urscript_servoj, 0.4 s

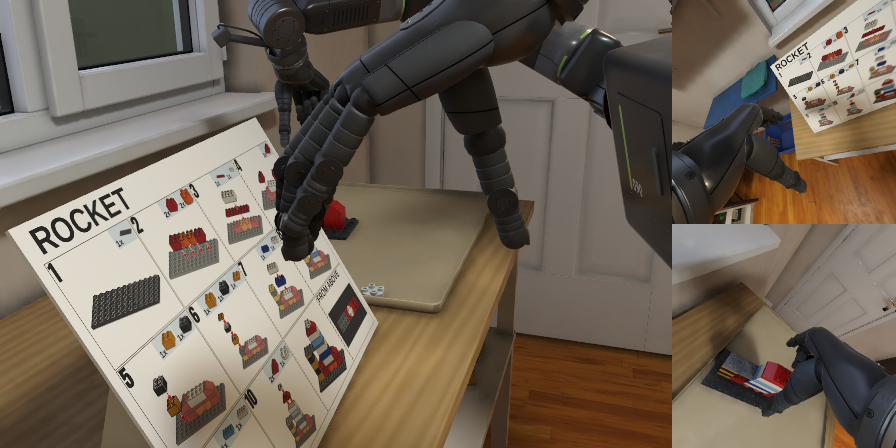R joints 135 34 -125 75 91 -108 129, 586 -360 177, 0 0 -100, -19 -98 0, 71, tips 15 -12 123, 15 105 124, 6 44 76, -10 40 66, -21 40 60. L joints 122 90 -64 115 93 -97 26, 399 423 279, 0 0 -100, -100 0 0, 96, tips 15 12 123, 21 -106 124, 4 -106 125, -13 -107 122, -28 -104 102. Torso joints 138. Base. Camera 400 788 406, 10 -94 -32, -99 -10 -3
servoj([2.3589, 0.5976, -2.1762, 1.3011, 1.5850, -1.8771, 2.2485]) # right
rq_move(66) # right
set_thumb([0.015, -0.012, 0.123]) # right
set_index([0.015, 0.105, 0.124]) # right
set_middle([0.006, 0.044, 0.076]) # right
set_ring([-0.010, 0.040, 0.066]) # right
set_little([-0.021, 0.040, 0.060]) # right
servoj([2.1325, 1.5629, -1.1159, 2.0140, 1.6261, -1.6939, 0.4536]) # left
rq_move(0) # left
set_thumb([0.015, 0.012, 0.123]) # left
set_index([0.021, -0.106, 0.124]) # left
set_middle([0.004, -0.106, 0.125]) # left
set_ring([-0.013, -0.107, 0.122]) # left
set_little([-0.028, -0.104, 0.102]) # left
set_torso([0.138])
set_base([0.000, 0.000, 0.0000])

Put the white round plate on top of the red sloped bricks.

servoj([2.3936, 0.5975, -2.1579, 1.3429, 1.5896, -1.9000, 2.2355]) # right
rq_move(107) # right
set_thumb([0.015, -0.001, 0.124]) # right
set_index([0.015, 0.092, 0.125]) # right
set_middle([0.006, 0.043, 0.076]) # right
servoj([2.1325, 1.5638, -1.1159, 2.0145, 1.6264, -1.6937, 0.4534]) # left
